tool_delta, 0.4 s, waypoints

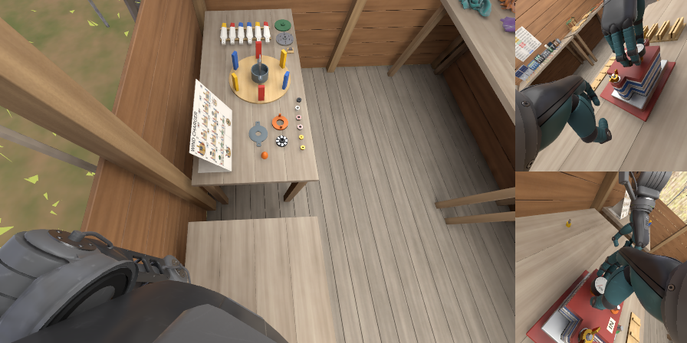R 48 839 -610, 0 100 1, -25 -1 97, 45, tips 15 17 125, 24 77 125, 6 77 125, -10 40 66. L 37 851 -445, 0 100 1, -89 -1 46, 18, tips 17 -24 107, 17 -70 108, 6 -43 74, -10 -40 66. Base. Camera 997, 0 94 33, 100 0 0

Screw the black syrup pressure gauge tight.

R500500501500501408487t500507500i500493500m500492500r500500500 L500500499500500499499t501500501i500500500m500500499r500500499 B500500500
